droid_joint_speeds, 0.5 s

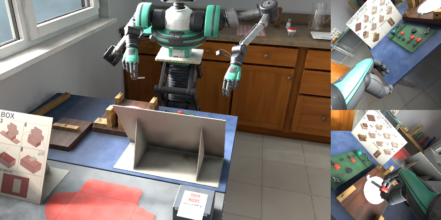R joints 47 30 -29 117 34 -99 29, 518 -128 967, 0 0 -100, 98 21 0, 14, tips 15 33 124, 24 63 125, 7 62 125, -10 42 56, -22 42 51. L joints 23 109 -38 133 66 -31 39, 396 331 875, -5 0 -100, -98 21 5, 35, tips 15 -22 124, 24 -71 125, 6 -72 126, -10 -40 66, -21 -39 60. Torso joints 232. Base. Camera 1915 346 1542, -86 -20 -46, -22 97 0

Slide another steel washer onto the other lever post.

[0.00, 0.00, 0.00, 0.01, 0.00, 0.00, 0.00, 1.00, 0.000, 0.000, 0.000, 0.000, 0.000, 0.000, 0.000, 0.000, 0.000, 0.000, 0.000, 0.000, 0.000, 0.000, 0.000, 0.00, 0.01, -0.01, 0.00, 0.00, 0.01, 0.00, 0.64, 0.000, 0.000, 0.000, 0.000, 0.000, 0.000, 0.000, 0.000, 0.000, 0.000, 0.000, 0.000, 0.000, 0.000, 0.000, 0.000, 0.154, -0.119, -0.585]
